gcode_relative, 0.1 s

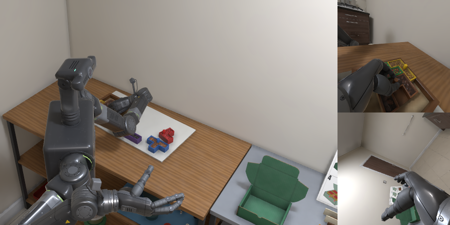R 268 -432 636, 78 60 16, 62 -76 -20, 96, tips 15 -12 123, 21 106 124, 4 106 125, -13 107 122, -28 104 102. L 156 691 71, -42 64 -64, 83 55 1, 3, tips 16 -34 124, 16 -60 126, 7 -45 63, -10 -43 56, -22 -42 50. Base. Camera 106 -1195 1474, 16 78 -61, 99 -14 7

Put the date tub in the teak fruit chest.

T2 G91 G1 X-0.4 Y-0.2 Z-0.9 A0.0 B0.0 C0.0 S0.6
